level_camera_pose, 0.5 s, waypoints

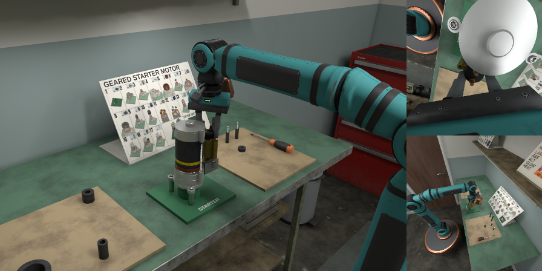R 30 458 969, 0 100 0, -98 0 21, 41. Base. Camera 654, 2 44 90, 100 -4 0
R508615492500600500402500521041 B500500500

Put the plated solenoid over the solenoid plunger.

R507617492500600500402501520030
